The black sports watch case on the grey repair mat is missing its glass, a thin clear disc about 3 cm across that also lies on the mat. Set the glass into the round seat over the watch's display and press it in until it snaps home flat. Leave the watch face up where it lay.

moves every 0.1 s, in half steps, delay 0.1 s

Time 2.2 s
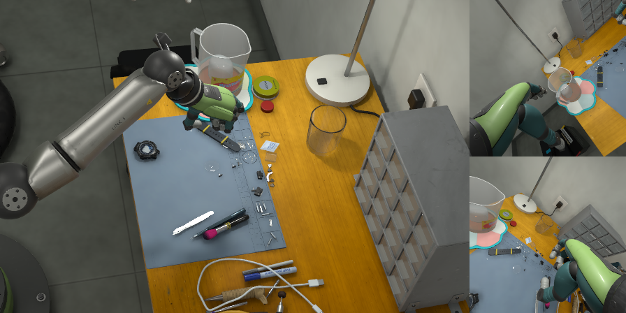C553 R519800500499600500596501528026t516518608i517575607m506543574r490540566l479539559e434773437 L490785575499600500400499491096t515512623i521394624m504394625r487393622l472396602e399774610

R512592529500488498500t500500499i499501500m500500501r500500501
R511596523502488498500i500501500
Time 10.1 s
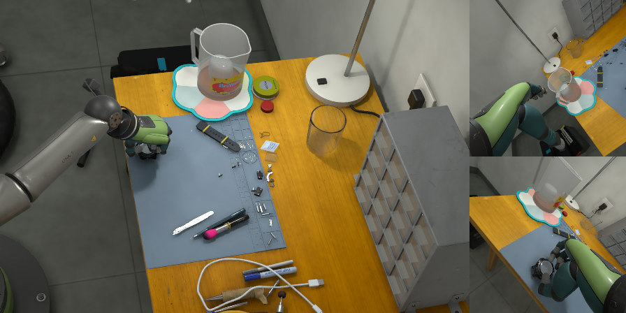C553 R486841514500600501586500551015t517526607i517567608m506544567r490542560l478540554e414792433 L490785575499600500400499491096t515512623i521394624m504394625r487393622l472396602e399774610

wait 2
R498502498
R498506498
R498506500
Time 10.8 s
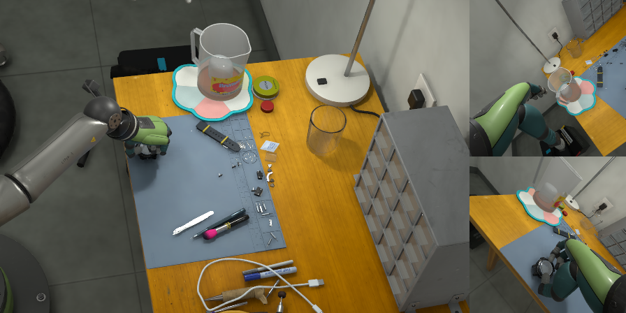C553 R486841514501600501586499551015t517526607i517567608m506544567r490542560l478540554e413792433 L490785575499600500400499491096t515512623i521394624m504394625r487393622l472396602e399774610

Rt499501499i500498499
R500502500t500499500i500499500
Ri500501500
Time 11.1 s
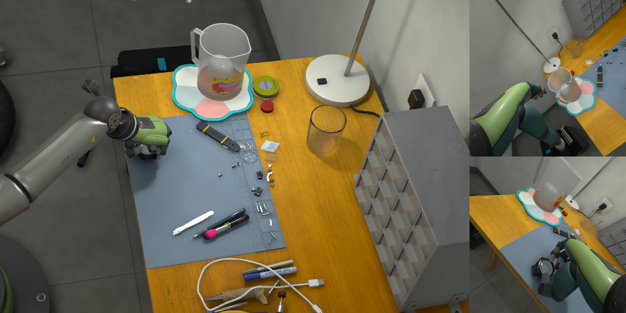C553 R486841514501600501586499551015t517526607i517567608m506544567r490542560l478540554e413792433 L490785575499600500400499491096t515512623i521394624m504394625r487393622l472396602e399774610

Rt500498500i500502500
Rt500497500i500503500
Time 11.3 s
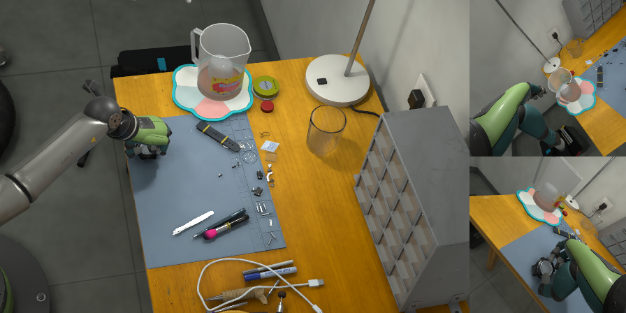C553 R486841514500600501586499551016t517525607i517566608m506544567r490542560l478540554e413792433 L490785575499600500400499491096t515512623i521394624m504394625r487393622l472396602e399774610

R498500500t500496500i500504500
R500494500t499493500i499508500m500500503r500500502l500500502
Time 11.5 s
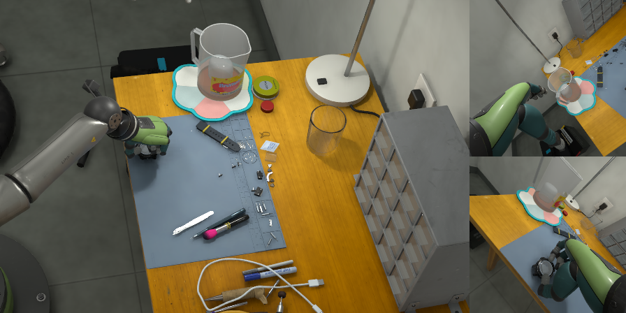C553 R486841514500600501586499551018t517524607i517568607m506544567r490542560l478540554e413792433 L490785575499600500400499491096t515512623i521394624m504394625r487393622l472396602e399774610

R500486500t499496500i498508500m500499505r500498503
R500474500t500499500i499504500m500499505r500499504
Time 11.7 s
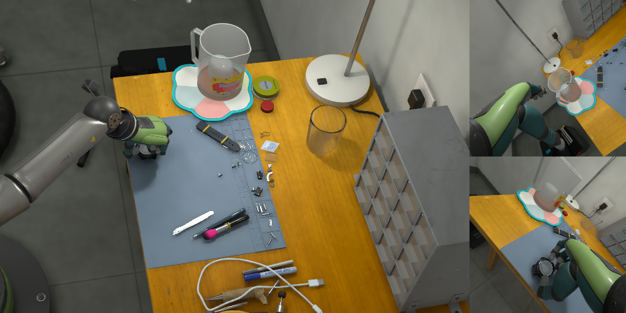C553 R486841514500600500586500551023t517520607i517571608m506544568r490542560l478540555e413792433 L490785575499600500400499491096t515512623i521394624m504394625r487393622l472396602e399774610

R500466500r500499503l500500502
R502466500i500499500m500500502r500500502
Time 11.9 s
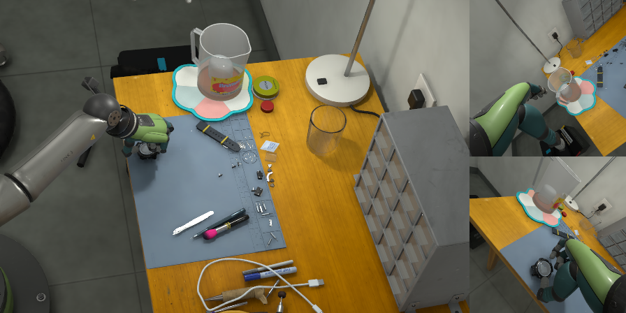C553 R486838514500600500586500551026t516518607i516576607m506543572r490540563l478540556e414792433 L490785575499600500400499491096t515512623i521394624m504394625r487393622l472396602e399774610

R502470500i500499500r500500502l500500502
R500482500
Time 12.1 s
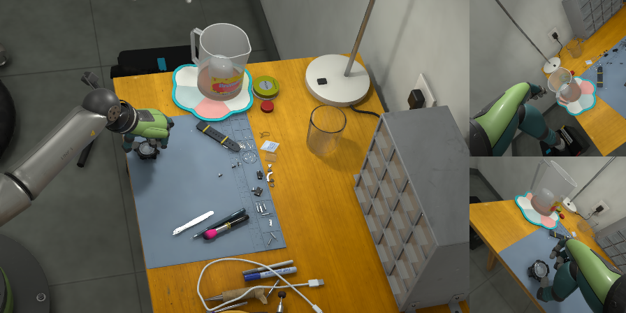C553 R486835514500600500586499551026t517519607i516576608m506543573r490540564l478540557e414791432 L490785575499600500400499491096t515512623i521394624m504394625r487393622l472396602e399774610

hold
Rl501499501
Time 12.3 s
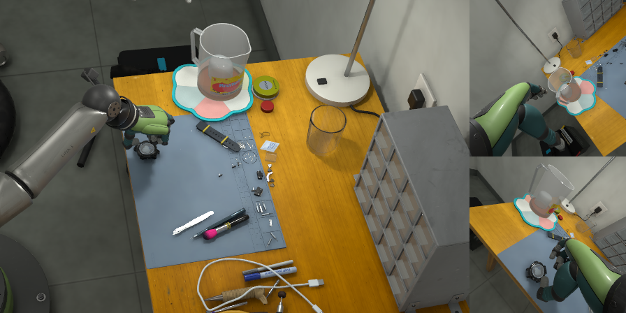C553 R486832514500600501586499551025t517519607i516575608m506543574r490540566l478540558e415791432 L490785575499600500400499491096t515512623i521394624m504394625r487393622l472396602e399774610

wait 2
Rt500498504i500503506m500500505
Rt501491512i501513515m499502521
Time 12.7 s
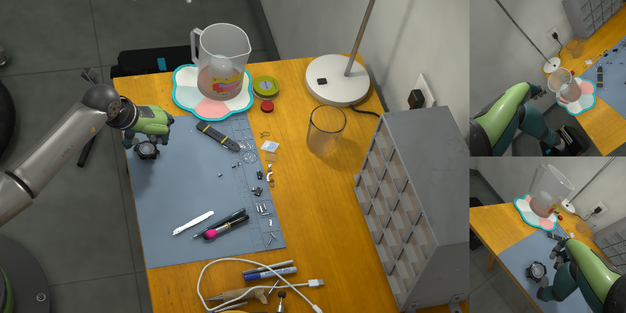C553 R486832514500600500586499551025t517519607i516575608m506543574r490540566l479539559e415791432 L490785575499600500400499491096t515512623i521394624m504394625r487393622l472396602e399774610

Rt501480516i505524516m499522542
Rt500474512i506524509m500555544
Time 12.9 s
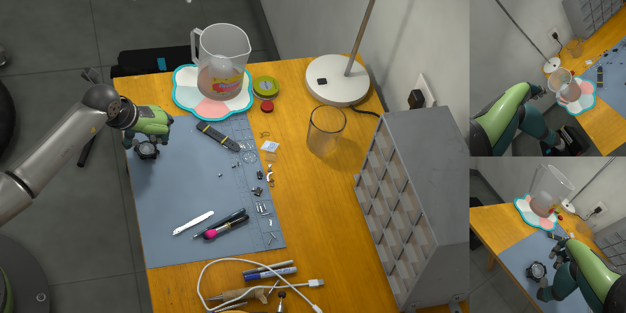C553 R486832514500600500586500551031t517516612i516580616m506543582r490540566l479539559e415791432 L490785575499600500400499491096t515512623i521394624m504394625r487393622l472396602e399774610

Rt500479504i505512502m501553527
Rt498490500i503505500m501536508
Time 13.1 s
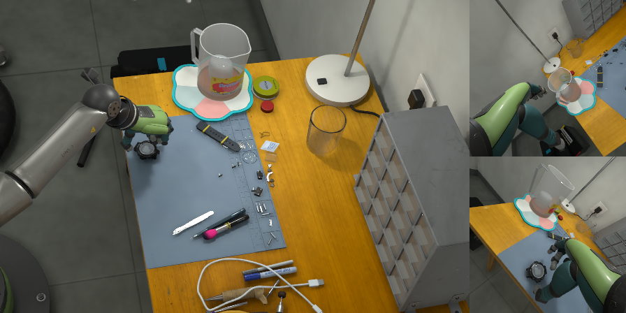C553 R486832514500600500586500551069t518500624i520600625m505566618r490540566l479539559e415791432 L490785575499600500400499491096t515512623i521394624m504394625r487393622l472396602e399774610

Rt498495499i502503500m501517500
hold
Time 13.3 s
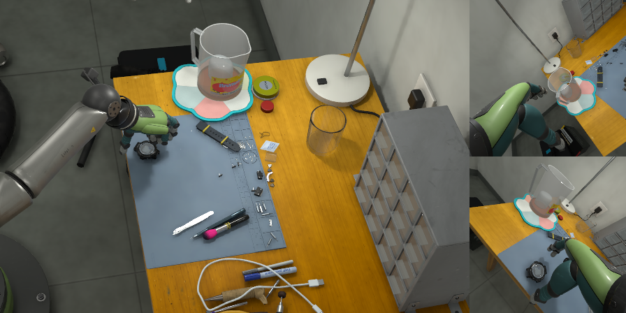C553 R486832514500600500586500551096t517490624i522603625m506598626r490540566l479539559e415791432 L490785575499600500400499491096t515512623i521394624m504394625r487393622l472396602e399774610

Rm500504499
R498500500t500507501i500497501m500498499
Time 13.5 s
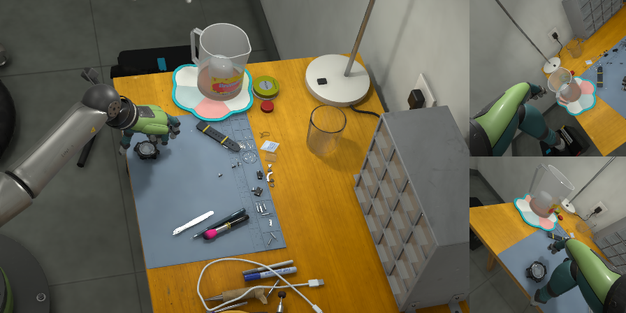C553 R486832514500600500586500551096t515488623i524606624m506605626r490540566l479539559e415791432 L490785575499600500400499491096t515512623i521394624m504394625r487393622l472396602e399774610

R492500497t500513502i500493501m500492500
R486502493t500515501i500488501m500488500
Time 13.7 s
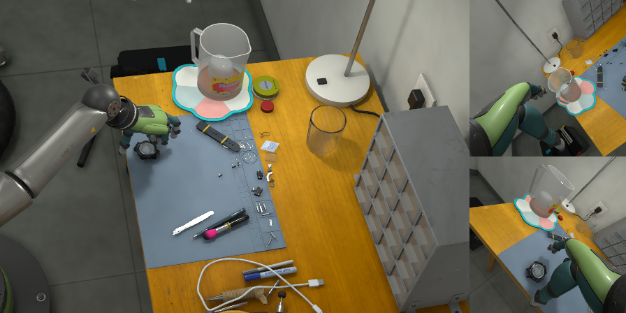C553 R486832514500600501586499551096t515489623i523604625m506605625r490540566l479539559e415791432 L490785575499600500400499491096t515512623i521394624m504394625r487393622l472396602e399774610

R481504489t500512500m500488500
R477508486t499510500m500488500e489504479
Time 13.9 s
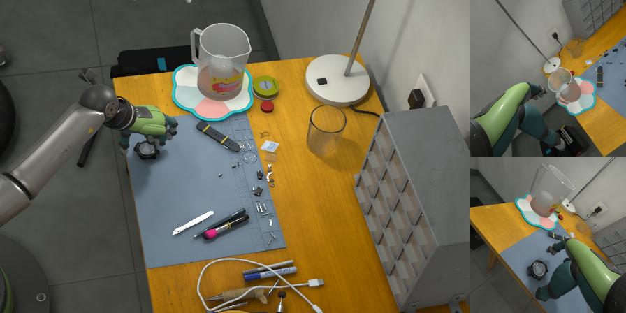C553 R484832514500600501586499551083t516500625i523596627m506598625r490540566l479539559e414791431 L490785575499600500400499491096t515512623i521394624m504394625r487393622l472396602e399774610

R481514489t499512500i500494499m500488500
R488516493t500507500i500491499m500488500
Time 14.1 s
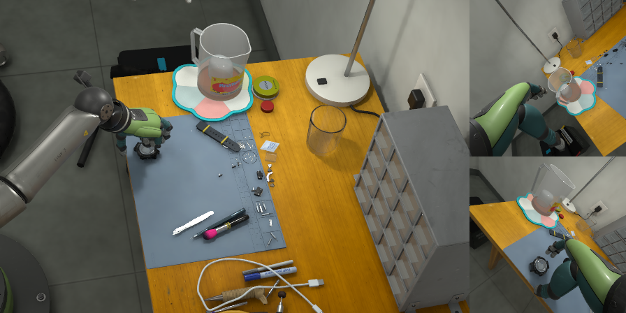C553 R482833512500600500586500551070t515506625i523592626m506590625r490540566l479539559e412792429 L490785575499600500400499491096t515512623i521394624m504394625r487393622l472396602e399774610

R494510498t500505500i500490500m500494500
Rt500503500i500490500m500495500
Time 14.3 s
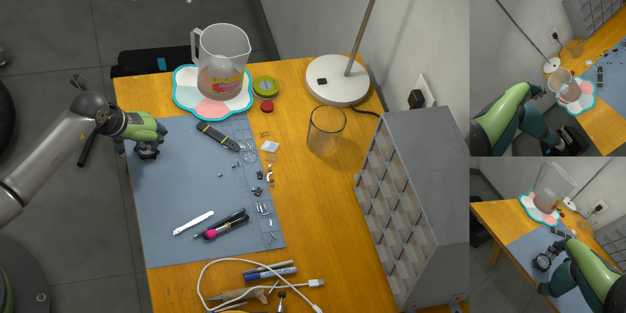C553 R480835511500600501586500551056t515513625i523586626m506582625r490540566l479539559e411792428 L490785575499600500400499491096t515512623i521394624m504394625r487393622l472396602e399774610

Ri500495500m500496500
Rt500498500i500499500m500499500
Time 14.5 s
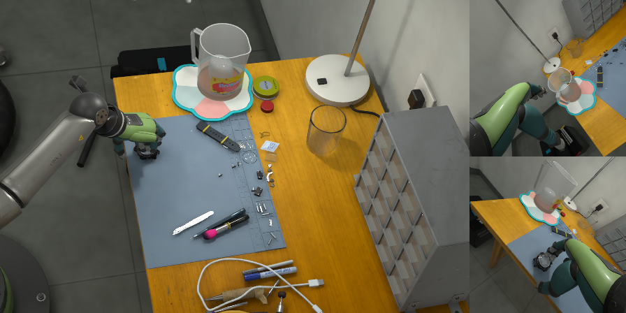C553 R480835511500600501586500551051t515515625i523580626m506579625r490540566l479539559e411793427 L490785575499600500400499491096t515512623i521394624m504394625r487393622l472396602e399774610

R500502500t501507499i500497499m500496499r500500499
R500508500t500501500i500499500m500499500r499500500
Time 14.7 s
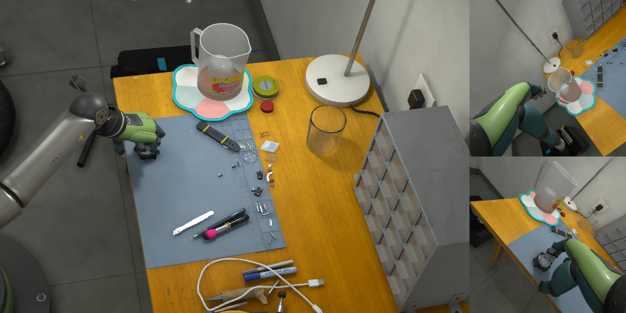C553 R480835511500600500586500551048t515515625i523578626m506577625r490540566l479539559e411793427 L490785575499600500400499491096t515512623i521394624m504394625r487393622l472396602e399774610

R500514500t501509499i500495500m500495499r500500499l500500499
R500514500t500499500i501500500m500501500r500500501l500500501
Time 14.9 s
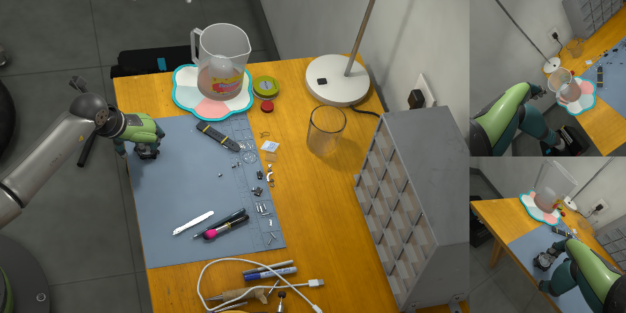C553 R480836511500600501586500551043t515519624i523577625m506575625r490540566l479539559e411793428 L490785575499600500400499491096t515512623i521394624m504394625r487393622l472396602e399774610

R498512498l500500501
R494512498498500502500
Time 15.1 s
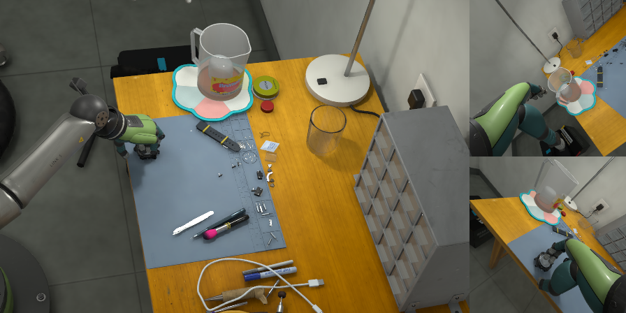C553 R480837511501600501586499551039t516521624i523575625m506574625r490540565l479539559e411793428 L490785575499600500400499491096t515512623i521394624m504394625r487393622l472396602e399774610

R492512499
R490510501i500501501m500501501
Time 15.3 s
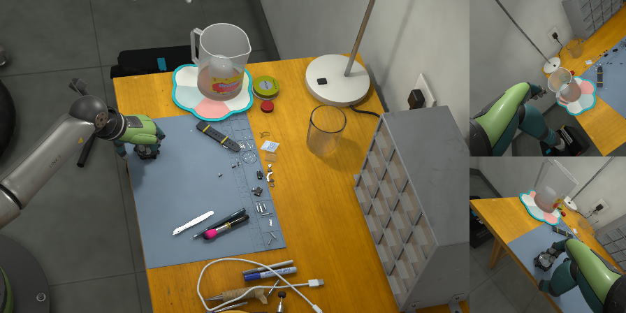C553 R480837511501600501586499551043t515518624i524576625m506576625r490540566l478539560e410793428 L490785575499600500400499491096t515512623i521394624m504394625r487393622l472396602e399774610

R488510501
R488512501
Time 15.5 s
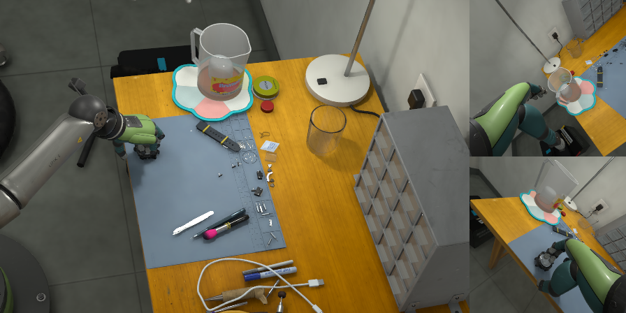C553 R480837511501600501586499551044t515518624i524577625m506576625r490540566l478539560e410793428 L490785575499600500400499491096t515512623i521394624m504394625r487393622l472396602e399774610

R490512499
R492512499
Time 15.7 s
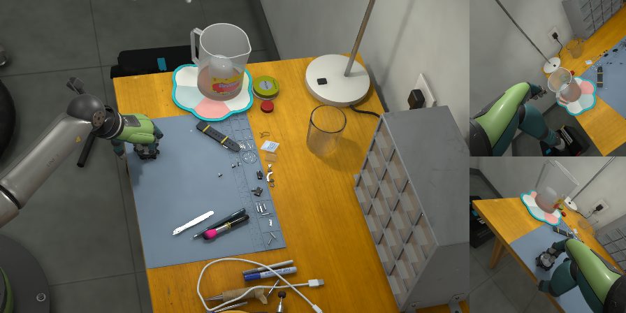C553 R479837512501600501586498551044t515518624i523577626m506577625r490540566l478539560e410793428 L490785575499600500400499491096t515512623i521394624m504394625r487393622l472396602e399774610

Ri500499500
Ri500498500
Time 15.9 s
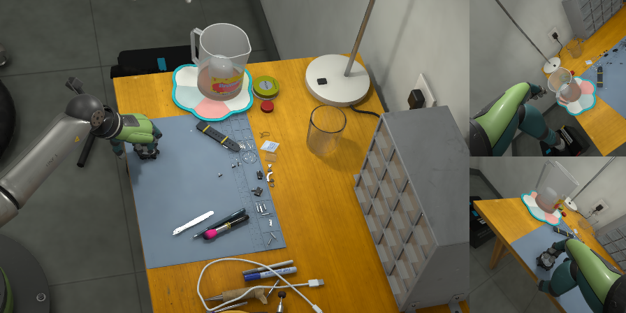C553 R478837512501600501586498551045t515518624i523578626m506577625r490540566l478539560e409794428 L490785575499600500400499491096t515512623i521394624m504394625r487393622l472396602e399774610

hold
hold
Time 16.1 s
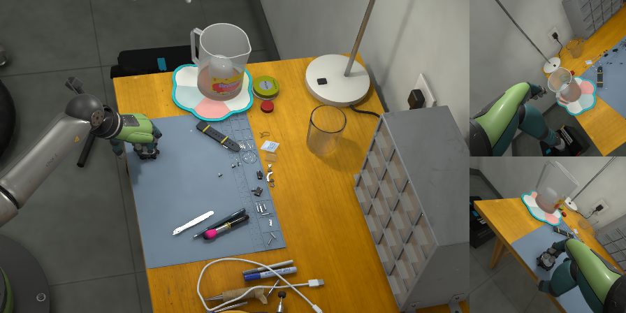C553 R478837512501600501586498551044t515518624i523578626m506576625r490540566l478539560e409794428 L490785575499600500400499491096t515512623i521394624m504394625r487393622l472396602e399774610

Ri501498500
R496510498m501501501
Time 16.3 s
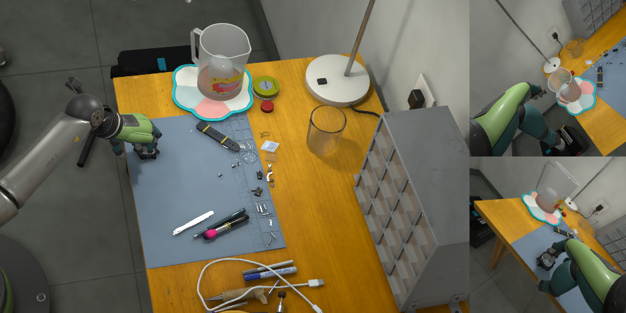C553 R478837512501600501586498551044t515518624i523577626m506576625r490540566l478539560e409794428 L490785575499600500400499491096t515512623i521394624m504394625r487393622l472396602e399774610

R496498498i501497500
R500486500
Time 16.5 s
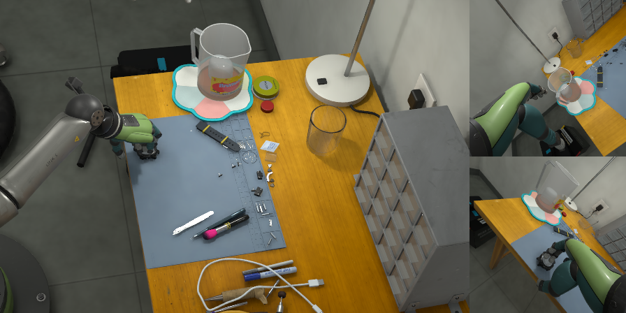C553 R478837512501600501586499551044t515518624i524577626m506577625r490540566l478539560e409794428 L490785575499600500400499491096t515512623i521394624m504394625r487393622l472396602e399774610

R510468505i500499500
R518458507i499501500m500499499
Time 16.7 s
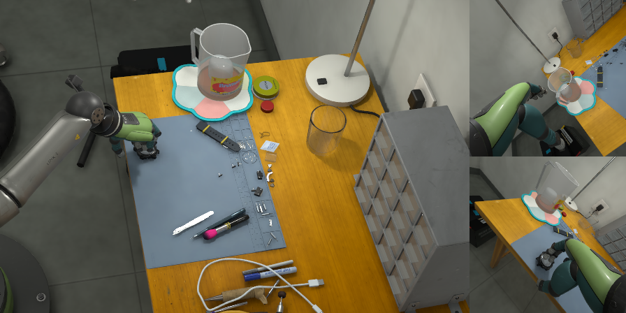C553 R478835512500600500586500551044t515518624i524575626m507577626r490540566l478539560e410793428 L490785575499600500400499491096t515512623i521394624m504394625r487393622l472396602e399774610

R521466509m499499499
R524476508
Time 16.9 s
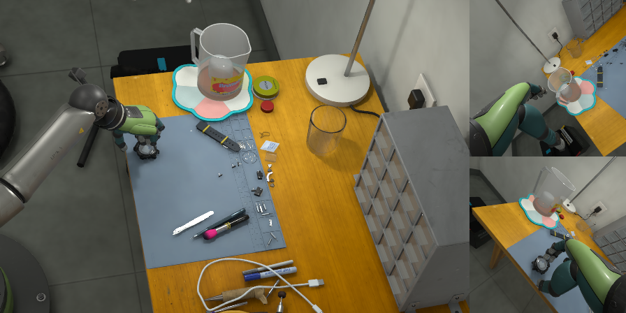C553 R480830513500600500586500551044t515518624i524575626m507577626r490540566l478539560e412792429 L490785575499600500400499491096t515512623i521394624m504394625r487393622l472396602e399774610

R514488505
hold
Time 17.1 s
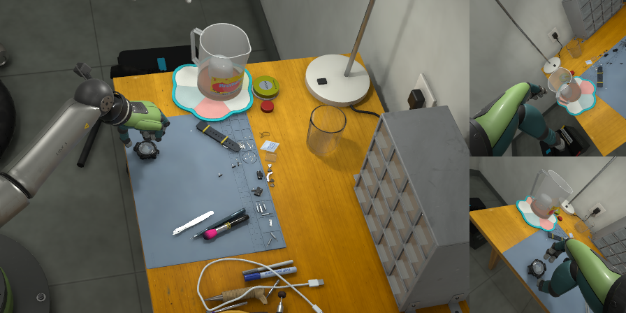C553 R482829513500600500586500551044t515518624i523576626m506576625r490540566l478539560e414791430 L490785575499600500400499491096t515512623i521394624m504394625r487393622l472396602e399774610

hold
hold
R492504495
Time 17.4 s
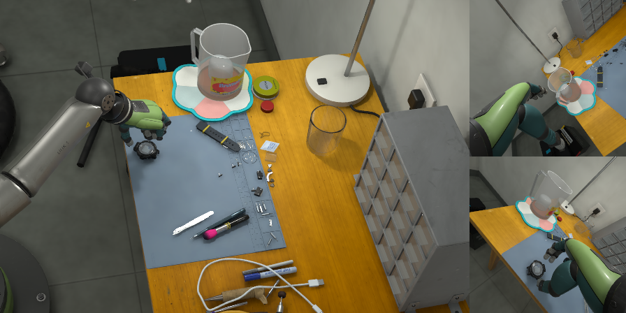C553 R483828514500600500586500551044t515518624i523576626m506576625r490540566l478539560e415791430 L490785575499600500400499491096t515512623i521394624m504394625r487393622l472396602e399774610

R485508491
R481518491
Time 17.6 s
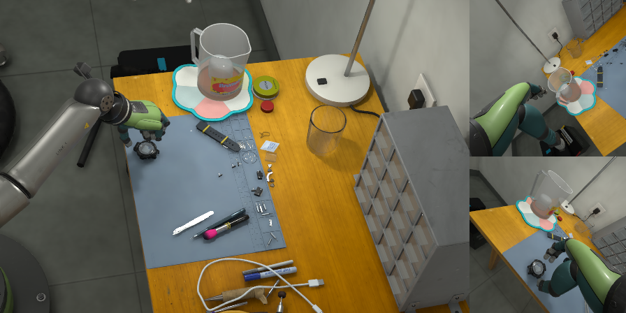C553 R482829513500600500586500551044t515518624i523576626m506576625r490540566l478539560e414791430 L490785575499600500400499491096t515512623i521394624m504394625r487393622l472396602e399774610

R484528493
R490530495
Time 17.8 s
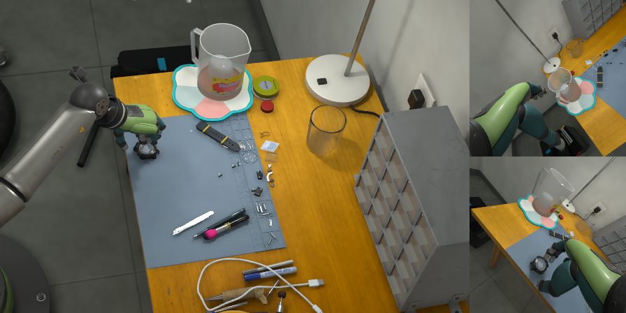C553 R480831512500600500586500551044t515518624i523576626m506576625r490540566l478539560e413792429 L490785575499600500400499491096t515512623i521394624m504394625r487393622l472396602e399774610

R496528496
R498516498
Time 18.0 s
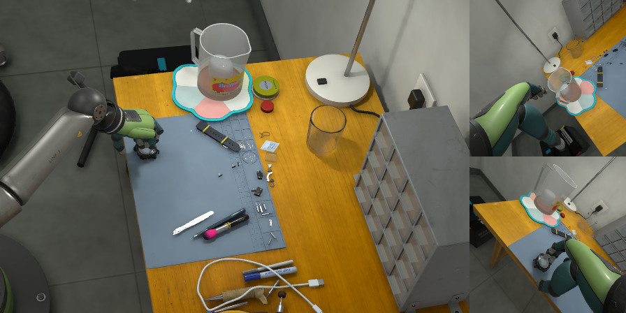C553 R479834512500600500586500551044t515518624i523576626m506576625r490540566l478539560e411793428 L490785575499600500400499491096t515512623i521394624m504394625r487393622l472396602e399774610

hold
hold
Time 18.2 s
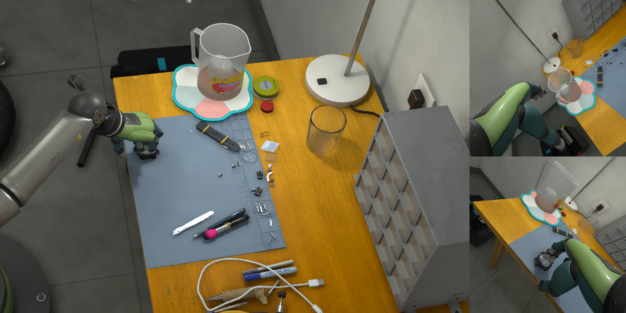C553 R479835512500600500586500551044t515518624i523576626m506576625r490540566l478539560e410793428 L490785575499600500400499491096t515512623i521394624m504394625r487393622l472396602e399774610

R500512500
R498522500
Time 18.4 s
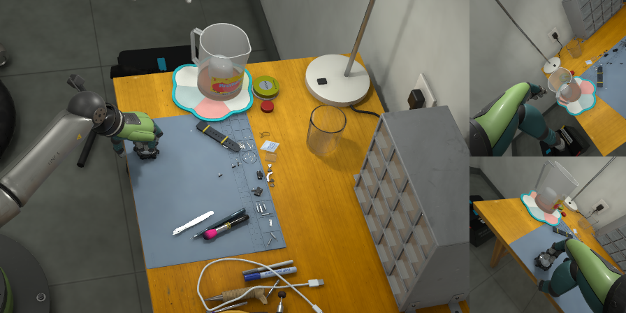C553 R479835512500600500586500551044t515518624i523576626m506576625r490540566l478539560e410793428 L490785575499600500400499491096t515512623i521394624m504394625r487393622l472396602e399774610

R498526500
R496530498
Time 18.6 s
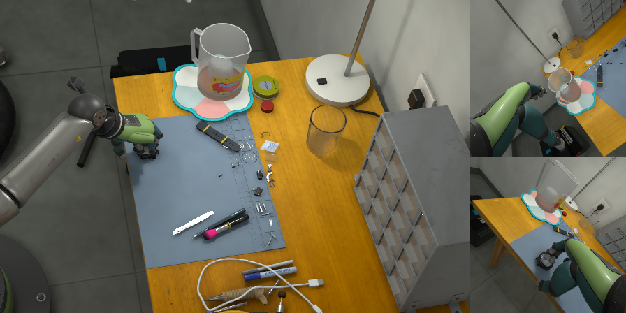C553 R479837512501600501586499551043t515518624i523575625m506576625r490540566l478539560e410794428 L490785575499600500400499491096t515512623i521394624m504394625r487393622l472396602e399774610

R494536496i501503501
R492540493i501504501m501502501
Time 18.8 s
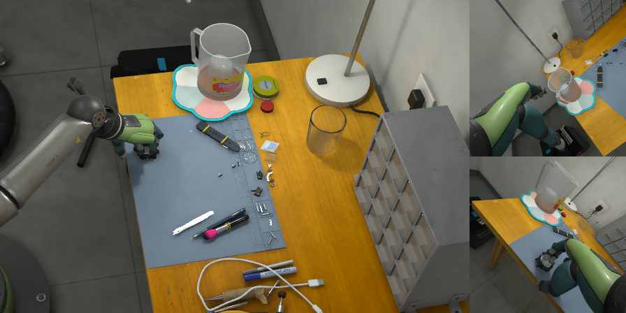C553 R479837512502600502586497551041t515518624i523573624m506574624r490540566l478539560e409794428 L490785575499600500400499491096t515512623i521394624m504394625r487393622l472396602e399774610

R490540493i501505501m501503501
R490540493i501506502m501504502
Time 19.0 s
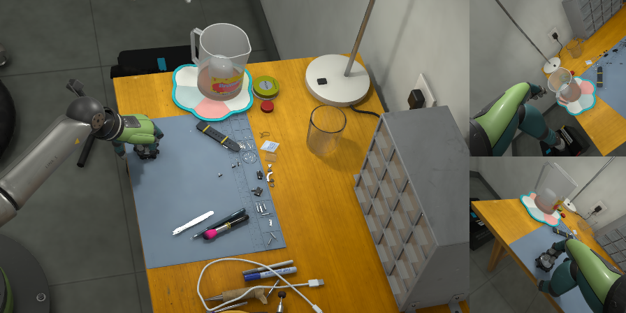C553 R480837512503600503586496551041t515518624i523573624m506574624r490540566l478539560e409794428 L490784575499600500400499491096t515512623i521394624m504394625r487393622l472396602e399774610

R490540493i501507502m501505502
Ri502507502m501505503
Ri502508502
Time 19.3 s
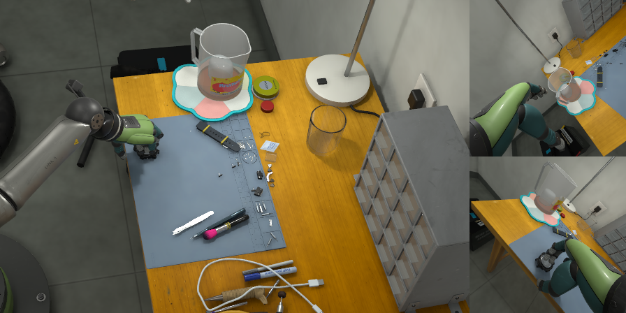C553 R479837512504600503586495551041t515518624i523573624m507574624r490540566l478539560e408794428 L489784575499600500400499491096t515512623i521394624m504394625r487393622l472396602e399774610

R490542493i502509502m500506503
R490544493
Ri502510502
R490548493m500507503
R489570491i502511503m500507504
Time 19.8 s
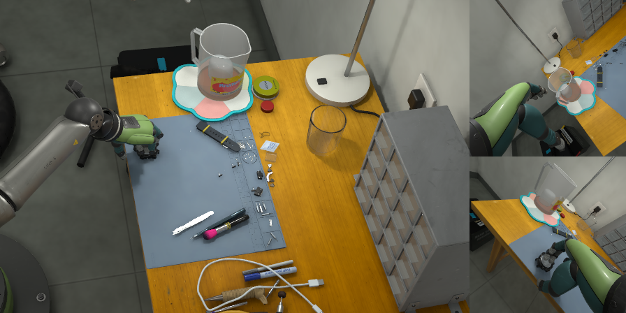C553 R479837512504600503586495551041t515518624i523573624m507574624r490540566l478539560e408794428 L489784575499600500400500491096t515512623i521394624m504394625r487393622l472396602e399774610

R485590489i502512503m500508504
R483594487i502514503m500510504e492506507
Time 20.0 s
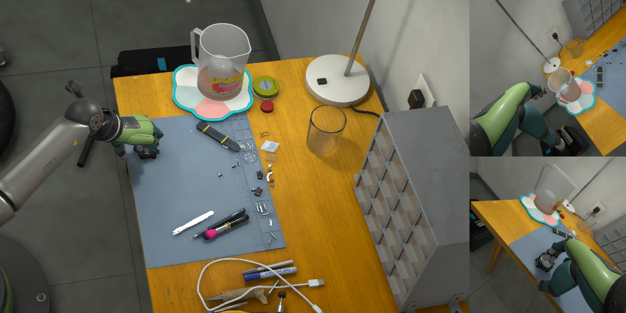C553 R480838512505600504586493551040t515518624i523572624m506573624r490540566l478539560e408795428 L489784575500600500400500491096t515512623i521394624m504394625r487393622l472396602e399774610

R504504500500500502500t500501500i503515503
Ri503516503m501511505
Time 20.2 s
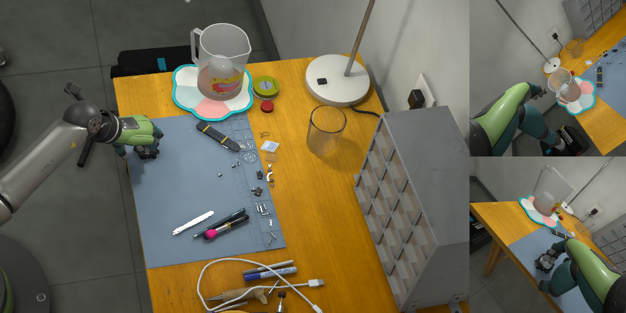C553 R480838513508599506586490551039t515518624i523571624m506572623r490540566l478539560e407795427 L489784575500600500400500491096t515512623i521394624m504394625r487393622l472396602e399774610

Ri501506500
Ri499493499m500498500
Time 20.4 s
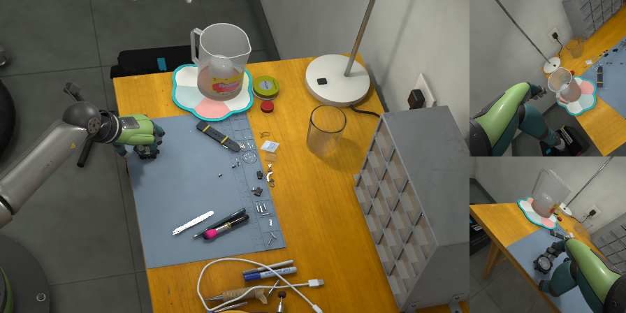C553 R481837513509599507586489551050t515518624i526585627m506580627r490540567l478539560e407795426 L490785576499600500400499491096t515512623i521394624m504394625r487393622l472396602e399774610

R498510500i498490498m500496499
Rm500495499
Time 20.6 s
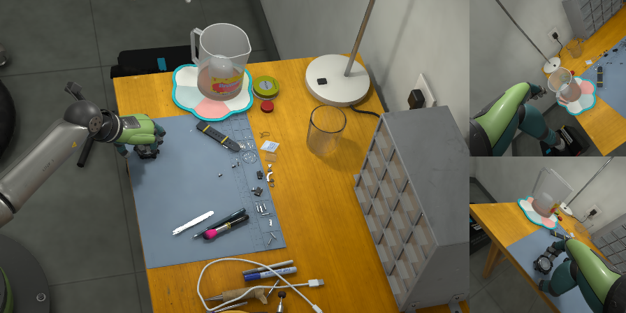C553 R481837513508599507586490551049t515519624i525583627m506581627r490540567l478539560e407795427 L490785575499600500400499491096t515512623i521394624m504394625r487393622l472396602e399774610

hold
Ri500499500m500495500
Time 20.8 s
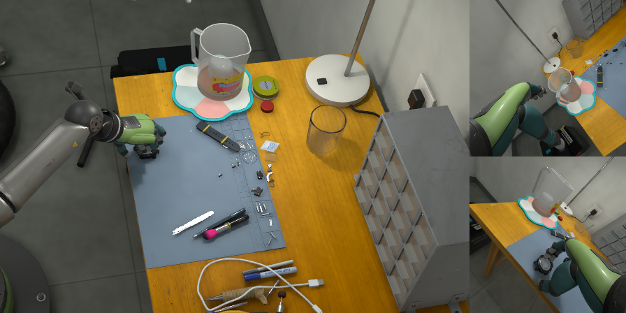C553 R481837513508599506586490551044t515519624i524576625m506579626r490540567l478539560e407795427 L490785575499600500400499491096t515512623i521394624m504394625r487393622l472396602e399774610

R496508498m500495500
R492508495m500495500
